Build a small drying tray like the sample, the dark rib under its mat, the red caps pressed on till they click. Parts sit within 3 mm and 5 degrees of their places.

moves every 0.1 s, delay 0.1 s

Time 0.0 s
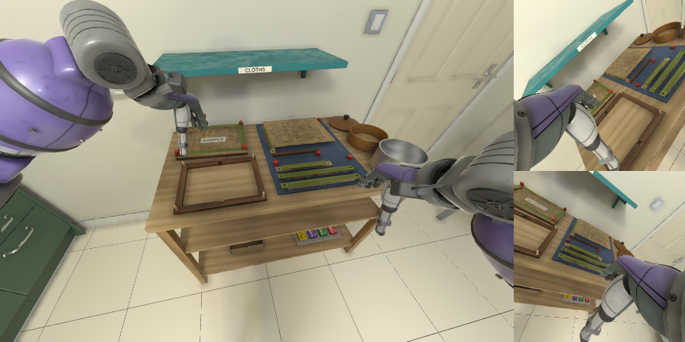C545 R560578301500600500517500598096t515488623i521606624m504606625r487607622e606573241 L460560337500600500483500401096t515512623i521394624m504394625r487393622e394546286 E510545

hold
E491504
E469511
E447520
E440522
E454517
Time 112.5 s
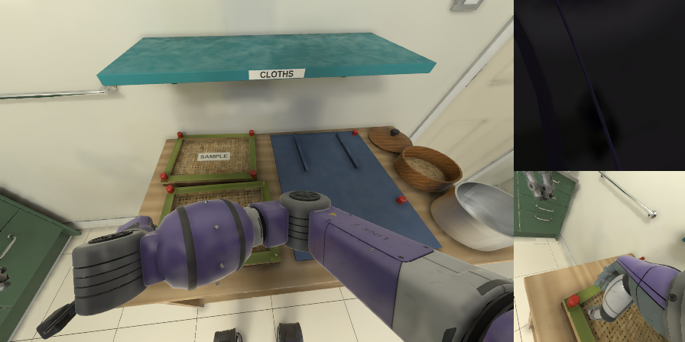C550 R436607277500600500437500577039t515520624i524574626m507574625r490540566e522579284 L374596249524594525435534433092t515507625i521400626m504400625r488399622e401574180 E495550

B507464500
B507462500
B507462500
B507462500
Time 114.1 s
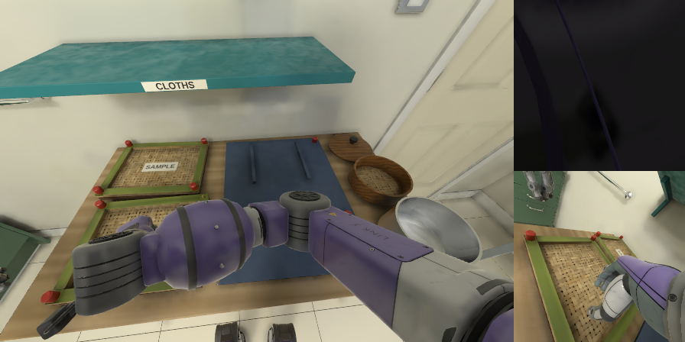C550 R436607277500600500437500577039t515520624i524574626m507574625r490540566e520579284 L374595249524594525435534432092t515507625i521400626m504400625r488399622e399574179 E495550

hold
hold
hold
hold
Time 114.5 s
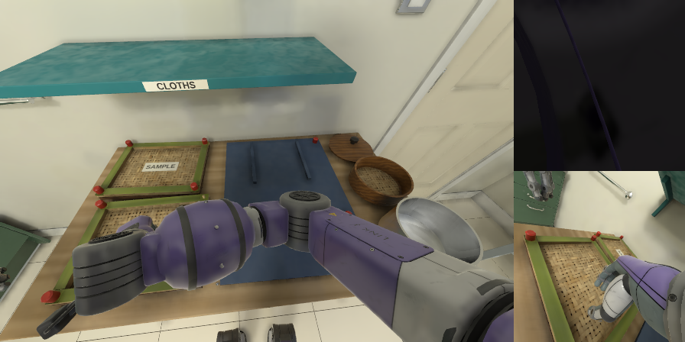C550 R436607277500600500437500577039t515520624i524574626m507574625r490540566e520579284 L374596249524594525435534432092t515507625i521400626m504400625r488399622e399574179 E495550

R515500504500502500500
R532500507500505500500e527499512
R547501511500507500500e539495517
R553501514500508500500e546496514
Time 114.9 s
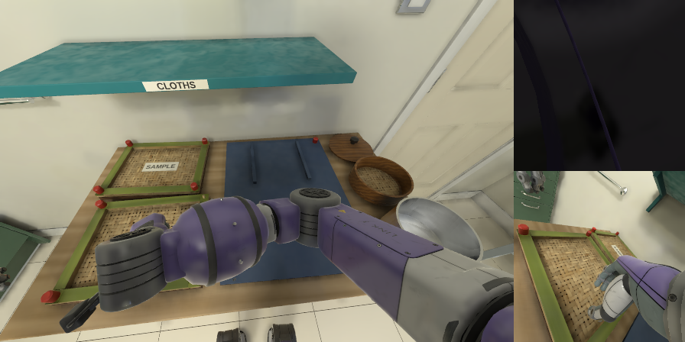C550 R447607279499600501441499581039t515520624i524574626m507574625r490540566e530578287 L374595249524594525435534433092t515507625i521400626m504400625r488399622e399574179 E495550

R559502516500509499500e554501508
R563502517500510499500e559501503
R566501520499510499500e564498500
R565501522499510500500e567493496
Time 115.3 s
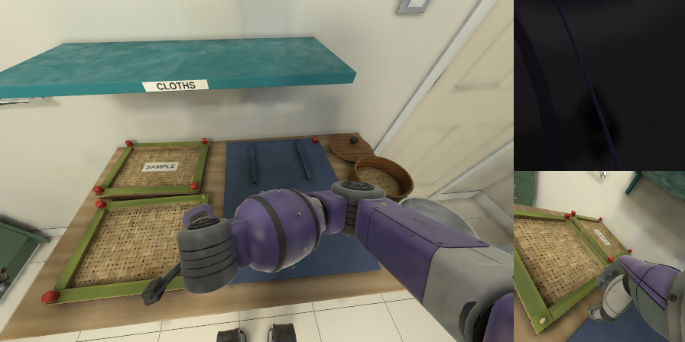C550 R472607287500600500452500588039t515520624i524574626m507574625r490540566e554578289 L374596249524594525435534433092t515507625i521400626m504400625r488399622e399574179 E495550

R564502525500509500500e568488491
R563501528500510499500e568483485
R563501531500510499500e566481478
R562501532500510499500e563479473
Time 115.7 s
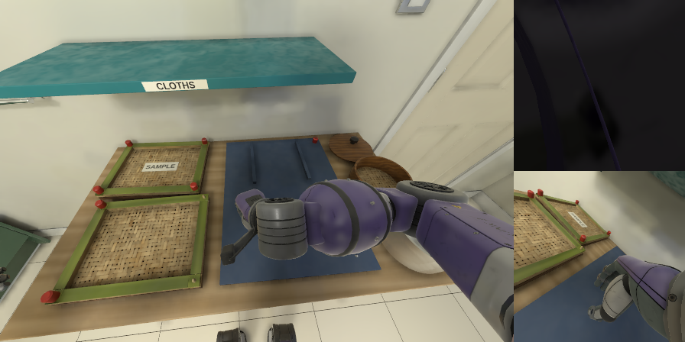C550 R499608298500600500465500594039t515520624i524574626m507574625r490540566e582572283 L374596249524594525435534433092t515507625i521400626m504400625r488399622e399574179 E495550

R564502531500510499500
R563501526500509500500
R565501520500509500500
R566501514500510500500
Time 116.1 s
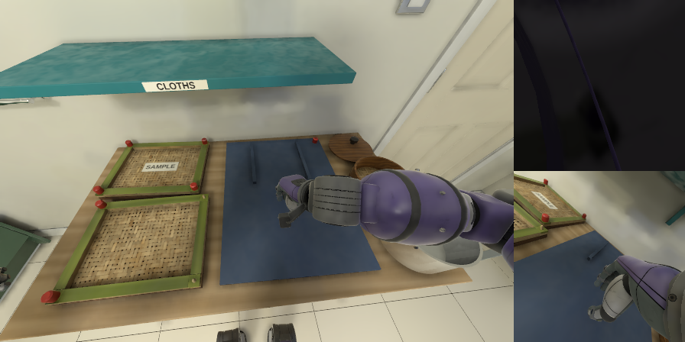C550 R525608309500600500478500598039t515520624i524574626m507574625r490540566e606560268 L374596249524594525435534433092t515507625i521400626m504400625r488399622e399574179 E495550

R565501506500510500500
R565501501500510500500
R564501498500510499500
R563504498501509499500
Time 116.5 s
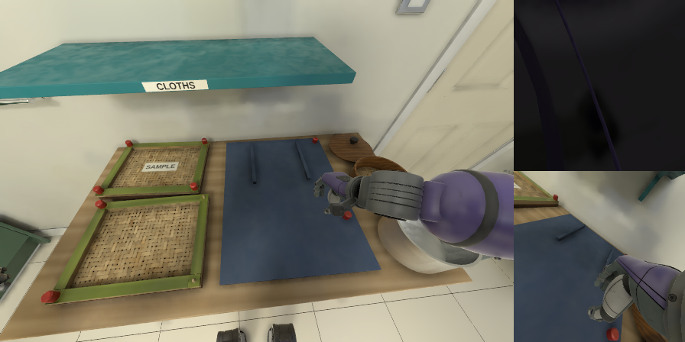C550 R552609310500600500492500600039t515520624i524574626m507574625r490540566e620544250 L374596249524594525435534433092t515507625i521400626m504400625r488399622e399574179 E495550

R551514497500507500500
R535522496500505500500
R517518495
R506510495
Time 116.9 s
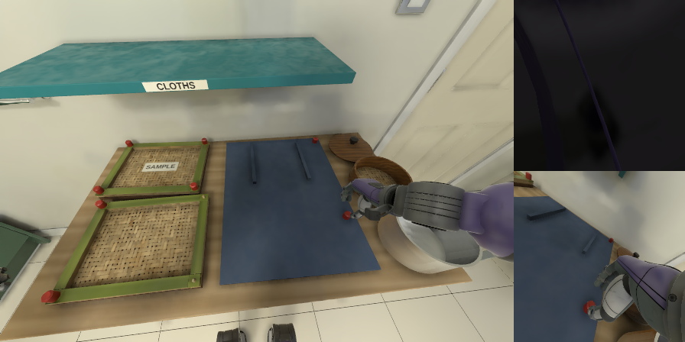C550 R568615308500600500499500600039t515520624i524574626m507574625r490540566e623535241 L374596249524594525435534432092t515507625i521400626m504400625r488399622e399574179 E495550

R501503495
hold
R500500499
hold
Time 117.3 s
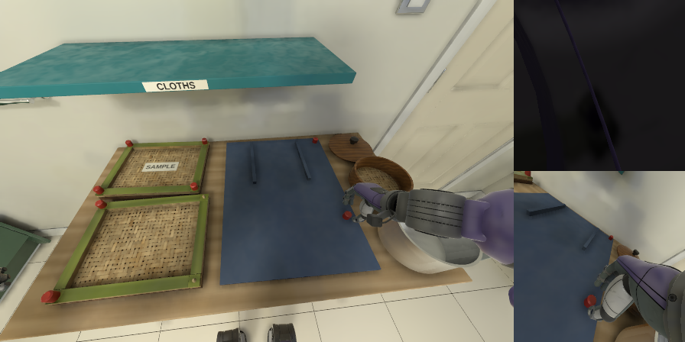C550 R568616307500600500499500600039t515520624i524574626m507574625r490540566e623535241 L374596249524594525435534432092t515507625i521400626m504400625r488399622e399574179 E495550

hold
R501509500500501500500t500505501i500494500m500495500
R501517501
R500518501t499505500i500493500m500494500
R500513501t499506500i500493500m500494500
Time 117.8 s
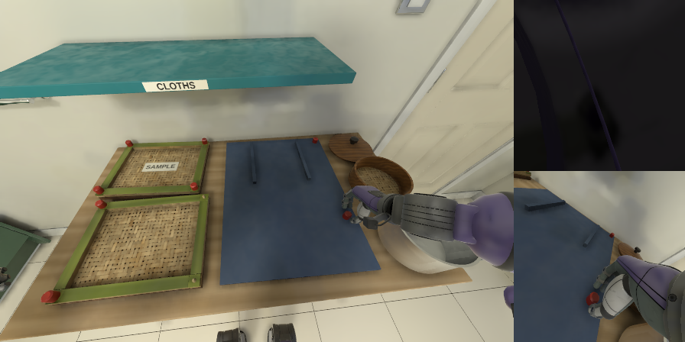C550 R568621307500600500500500600029t515524625i524568626m507568626r490540566e622538242 L374596249524594525435534432092t515507625i521400626m504400625r488399622e399574179 E495550

R500508500t500506500i500493500m500494500
Rt500506500i500493500m500494500
Rt500506500i500493500m500494500
Rt500501499i500498499m500494499
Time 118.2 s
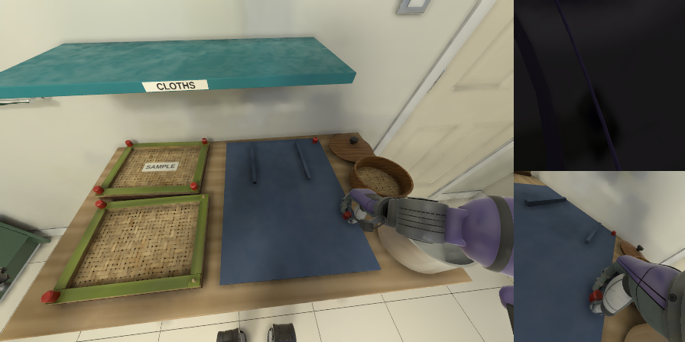C550 R568623307500600500500500600016t515529625i524561626m507561626r490540566e622539243 L374596249524594525435534432092t515507625i521400626m504400625r488399622e399574179 E495550

Rt501504499i499496499m499499499
Rt501509497i499495498m499498498r500500499
Rt501514496i499494498m499497498r500500497
R500499500t501515496i499493498m500495498
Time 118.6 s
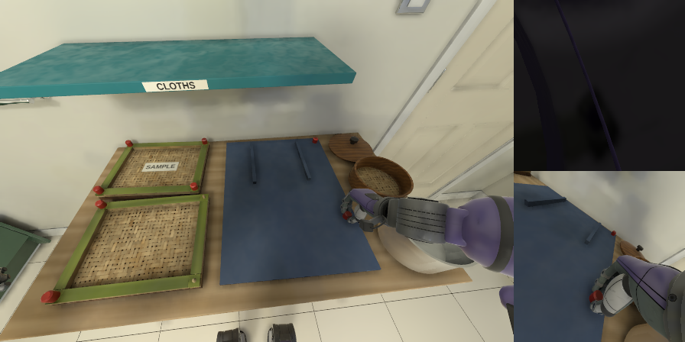C550 R568623307500600500500500600014t514531624i524560626m506560625r490540565e622539243 L374596249524594525435534432092t515507625i521400626m504400625r488399622e399574179 E495550

R500493500i498492498r500500497
R500486500t503512497r500500497
R500481500m500494498
R500481500r500500497
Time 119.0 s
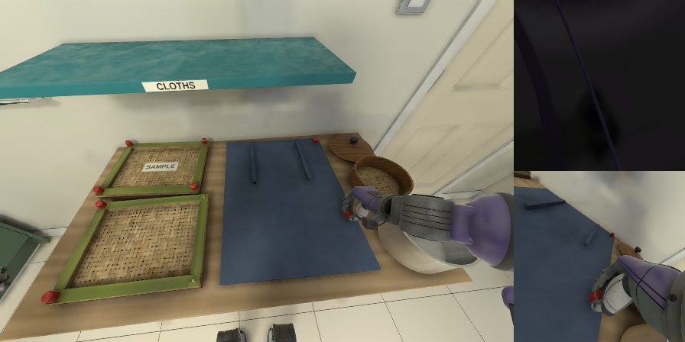C550 R568619307500600500500500600013t514531624i524560626m506560625r490540561e623537241 L374596249524594525435534432092t515507625i521400626m504400625r488399622e399574179 E495550

R500486500
R500492500m500495498r500501497
hold
hold
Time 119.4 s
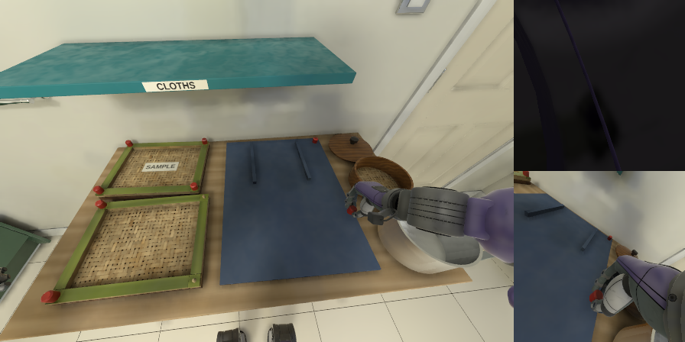C550 R568614307500600500500500600013t514531624i524560626m506560625r490541558e623534240 L374596249524594525435534432092t515507625i521400626m504400625r488399622e399574179 E495550

R500500500r500501499
hold
R498499501
R488492503500499500500i498491497r500501499
R474486506500498500500
R459488505500496500500e491524526
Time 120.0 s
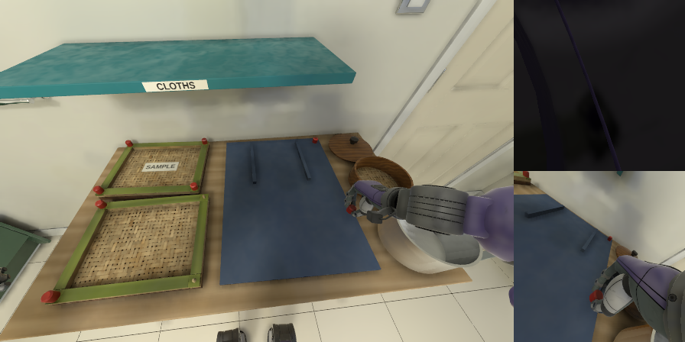C550 R565612308500600500500500600013t514531624i524560626m506560625r490543556e622537243 L374596249524594525435534432092t515507625i521400626m504400625r488399622e399574179 E495550

R447495503500495500500
R442499502500495500500
R441500501499495500500
R440500498500494500500
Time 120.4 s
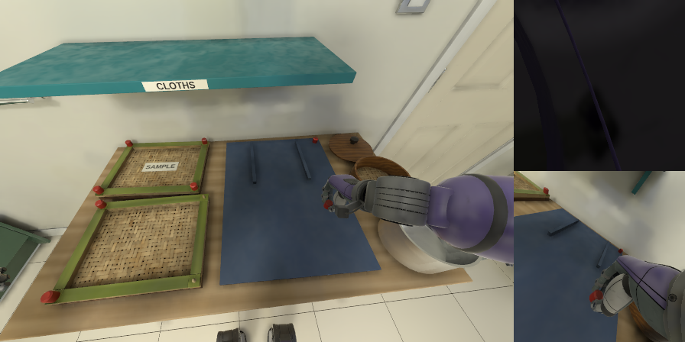C550 R544610309500600500493500600013t514531624i524559626m506560625r490543556e614553259 L374595249524594524435534432092t515507625i521400626m504400625r488399622e399574179 E495550

R442500494500494500500
R442500487500495500500e456534537
R443500482500495500500e452531534
R444500475500495500500e449531528
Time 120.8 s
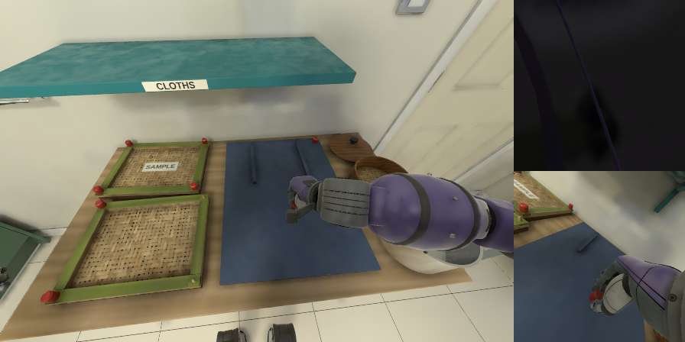C550 R520610306500600500485500599013t514531624i524559626m506560625r490543556e597567274 L374596249524594524435534432092t515507625i521400626m504400625r488399622e399574179 E495550

R443501468500494500500e442533524
R445500459500494500500e438531517
R446500453500495500500e433530511
R449499454500495501500e433526505
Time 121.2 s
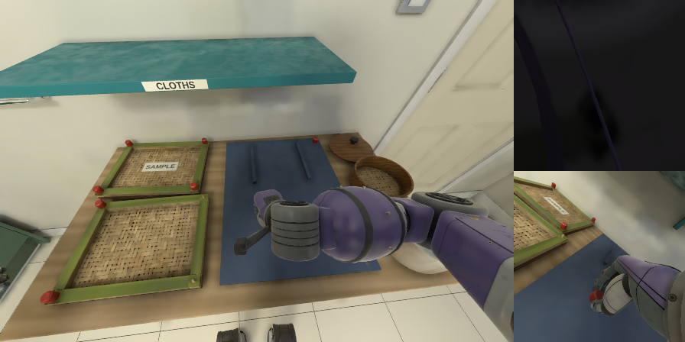C550 R497610292500600500477500597013t514531624i524559626m506560625r490543556e571580282 L374595249524594524435534432092t515507625i521400626m504400625r488399622e399574179 E495550

R451500458499495501500e434503518
R453500463499495501500e430470536
R451500465500495500500e423457535
R451503467500495499500e427470514
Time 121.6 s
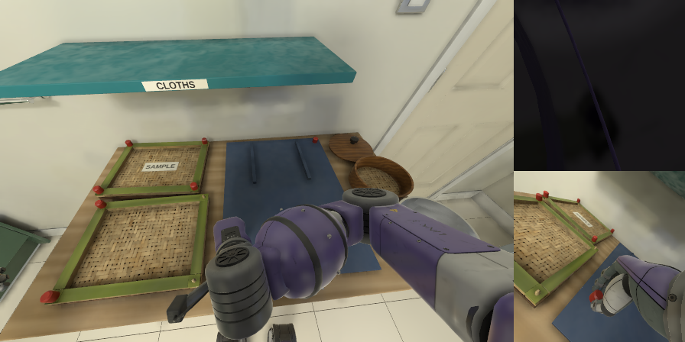C550 R476610275499600500471500596013t514531624i524559626m506560625r490543556e541574293 L374595249524594524435534432092t515507625i521400626m504400625r488399622e399574179 E495550

R456506472499496499500e446496492
R468508480499497500500e468509486
R485507489e487510490
R496503497e498505496
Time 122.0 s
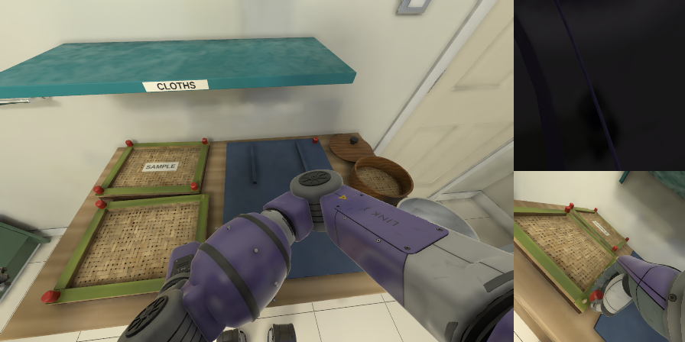C550 R460613265501600500466500594013t514531624i524559626m506560625r490543556e525574289 L374596249524594524435534432092t515507625i521400626m504400625r488399622e399574179 E495550

R500501500
hold
hold
R500501499
R500503499e502505497
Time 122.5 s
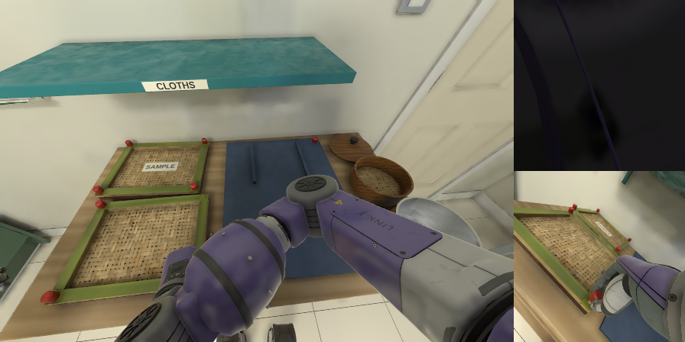C550 R460613264500600500466500594013t514531624i524559626m506560625r490543556e526575289 L374595249524594525435534432092t515507625i521400626m504400625r488399622e399574179 E495550

R500505499e503508495
R500506499e505509494
R500506499e504509494
R500506500e505509494
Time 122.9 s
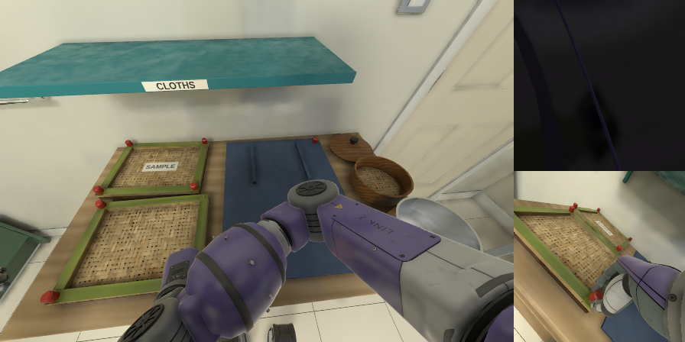C550 R460615264500600500466500594013t514531624i524559626m506560625r490543556e527578287 L374596249524594525435534433092t515507625i521400626m504400625r488399622e399574179 E495550

R500506500e504508495
hold
Rt502510498i498492497m500497499
Rt502509498m500498499
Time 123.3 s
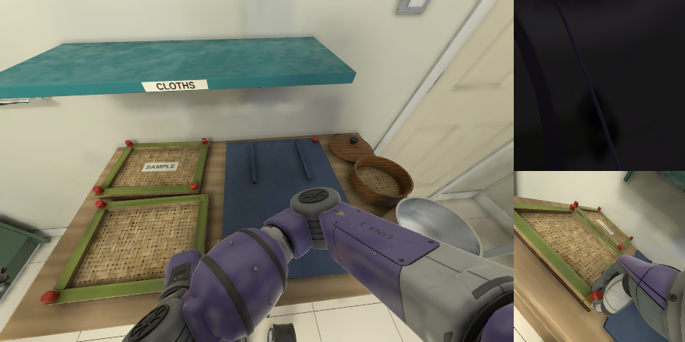C550 R460617264500600500466500594013t514531624i524559626m506560625r490543556e528580285 L374596249524594525435534432092t515507625i521400626m504400625r488399622e399574179 E495550

hold
Rt502506499i499496499
R500501500t501502500i500499500m500499500e502504497
Rt500499500i500501500m500501500e503507495
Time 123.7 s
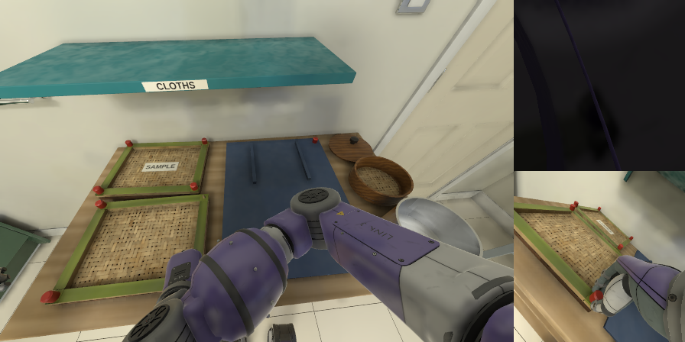C550 R460617264500600500466500594015t514530625i524559626m506560625r490543556e528581285 L374596249524594525435534432092t515507625i521400626m504400625r488399622e399574179 E495550

R500501500t500499500i500501500m500502500
R499497500t500498500i500502500m500502500
R499490500t500498500i500502500m500503500e491480514
R499485502t501494499i500509499m500506500r500499502e487470521
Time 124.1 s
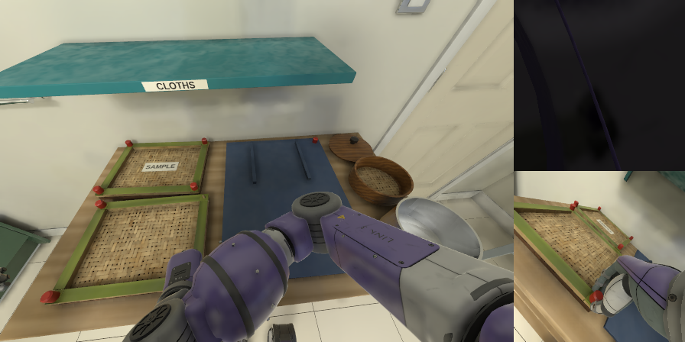C550 R460616264500600500466500594019t514528625i524561626m506562625r490543556e527579286 L374595249524594525435534432092t515507625i521400626m504400625r488399622e399574179 E495550

R497487510t501494499i500510499m500508500r500499505e495481514
R495492514t501496499r500499505e503498503
R495497513i499503500r500499506e506505498
R497502509r500499505e506507496
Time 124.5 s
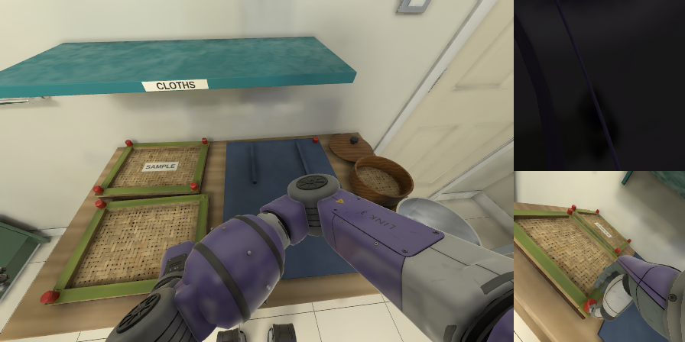C550 R459612268500600500466500594033t515522624i524571625m506570625r490541561e527575289 L374595249524594525435534432092t515507625i521400626m504400625r488399622e399574179 E495550

R498507505r500499504e506509495
R499509502t500500501e505510494
R500509500e505510493
R501510500e505510494
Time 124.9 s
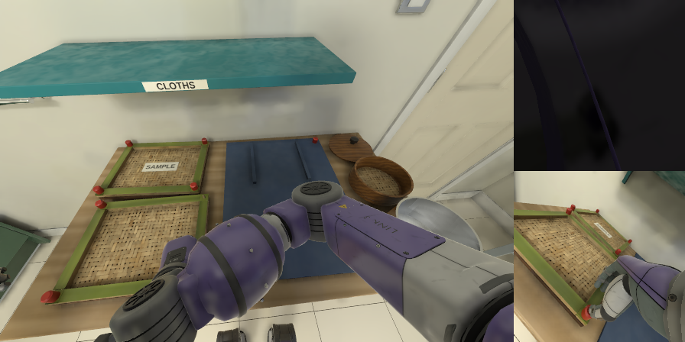C550 R457613270500600499466501594034t514522624i523571625m506571625r490540566e528579287 L374596249524594525435534433092t515507625i521400626m504400625r488399622e399574180 E495550

R501511500
Rt502500501
hold
hold
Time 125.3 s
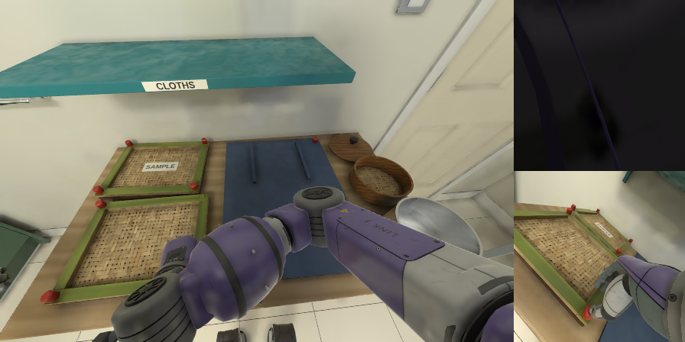C550 R457613269500600498466502594033t514523624i523571625m506571625r490540566e529580286 L374595249524594525435534432092t515507625i521400626m504400625r488399622e399574180 E495550

R507498506502502500500t503498501i500501500m500502500e506503499
R515488513502504500500e508486513
R527486525502508500500t501498500e521478522
R539492535501512500500t499499500e537482519
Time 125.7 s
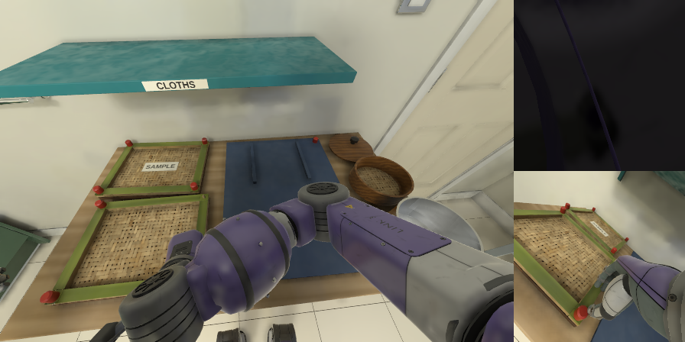C550 R463610274500600499471501596036t516521625i523572625m506572625r490540566e533575291 L374595249524594525435534433092t515507625i521400626m504400625r488399622e399574179 E495550

R546498540500514500500e550491511
R547500541501514500500e553492506
R547501543501514499500e554490503
R546501542500514500500e552489499
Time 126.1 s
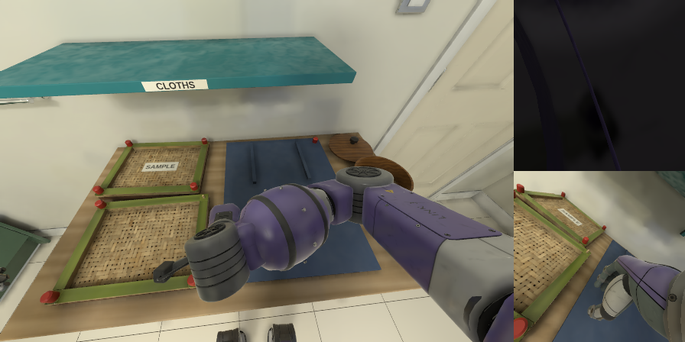C550 R482610291500600500491500600037t515520625i523572625m506573625r490540566e555572294 L374595249524594525435534433092t515507625i521400626m504400625r488399622e399574179 E495550

R547501542500514500500e550488496
R547501541500513500500e547487493
R547501541500514499500e544486491
R547501542500514499500e540486489
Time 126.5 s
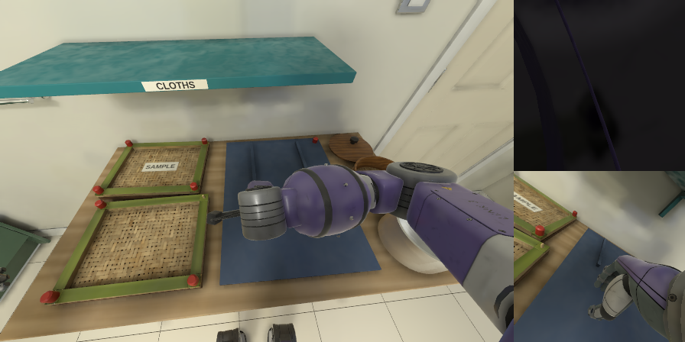C550 R502610309500600499511501599037t515520625i523572625m506573625r490540566e575566291 L374595249524594525435534433092t515507625i521400626m504400625r488399622e399574179 E495550

R546501542501514500500e535486489
R546501541501514500500e531487489
R546501542501514500500e527487489
R547501542500514500500e523488490
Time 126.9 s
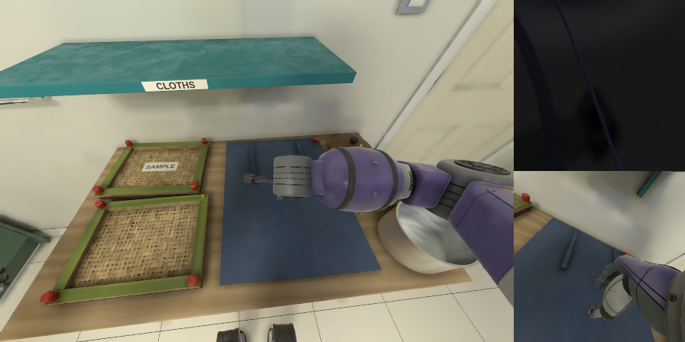C550 R522610326500600500530500595037t515520625i523572625m506573625r490540566e588560286 L374595249524594525435534433092t515507625i521400626m504400625r488399622e399574179 E495550

R545501540500513500500e518489492
R543501539500513500500e513495492
R536500533501511500500
R530501526501509499500
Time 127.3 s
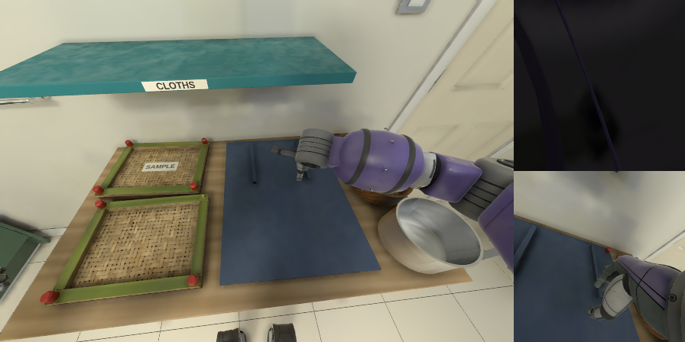C550 R539611342499600499547501588037t515520625i523572625m506573625r490540566e594558283 L374595249524594525435534433092t515507625i521400626m504400625r488399622e399574179 E495550

R517501515
hold
R500500500500500500500
R500500499
hold
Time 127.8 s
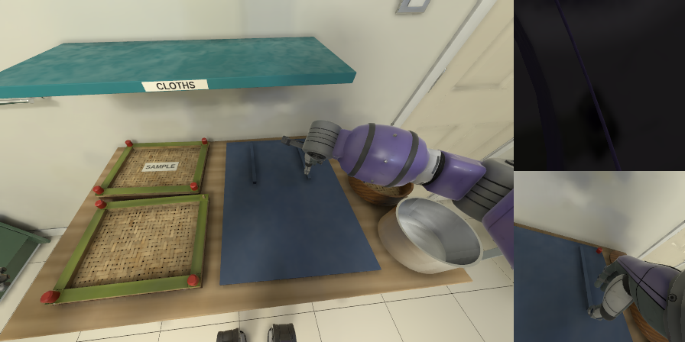C550 R544611345500600500551500586037t515520625i523572625m506573625r490540566e595557283 L374596249524594525435534432092t515507625i521400626m504400625r488399622e399574179 E495550

R500500500
L500499500
R499499500e501503502 Le499503500
Re502506503 Le498505500
R500499500e503509503 Le498507500
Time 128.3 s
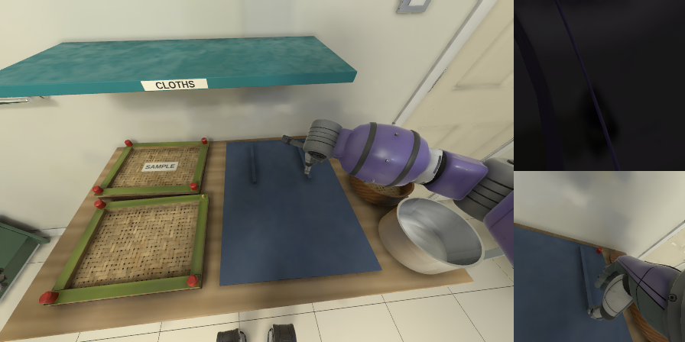C550 R543609344500600500551500586037t515520625i523572625m506573625r490540566e595556282 L374594248524594524435534432092t515507625i521400626m504400625r488399622e399573178 E495550

Re503510503 Le497508500
Re503512504 Le497510501
Re503514505 Le496511501
Re503515505 Le496512501
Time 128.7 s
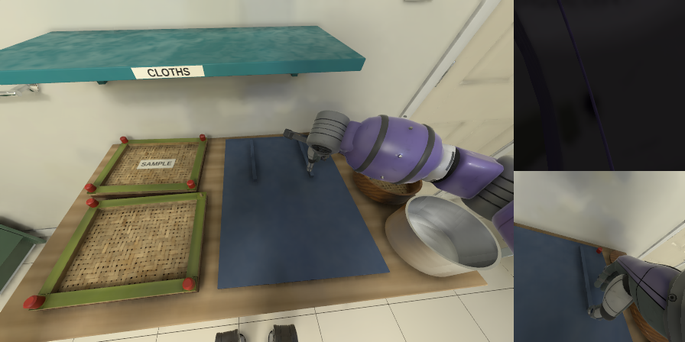C550 R544601342500600500551500586037t515520625i523572625m506573625r490540566e596554282 L375586246524594524435534432092t515507625i521400626m504400625r488399622e398569176 E495550

Re502515505 L500499500e496512501
Re502514505 Le496512501
Re501514505 Le495512501
R500500500e501514505 Le495512501
